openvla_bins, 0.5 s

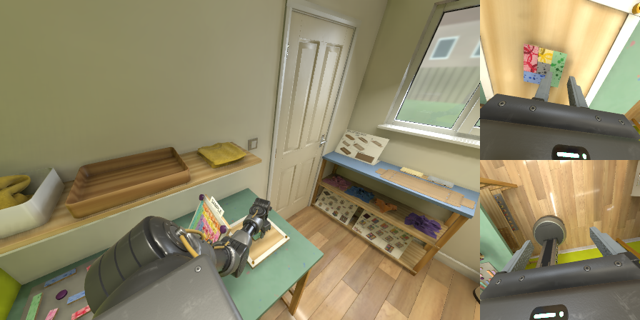R 494 391 110, 0 88 47, 57 38 -72, 110. L 111 417 908, 0 88 47, 58 38 -72, 31. Base. Head 55 28. Camera 851, 0 -88 -47

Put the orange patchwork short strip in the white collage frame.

128 128 128 128 128 128 255 134 162 51 129 137 132 80 128 128 128 128 128
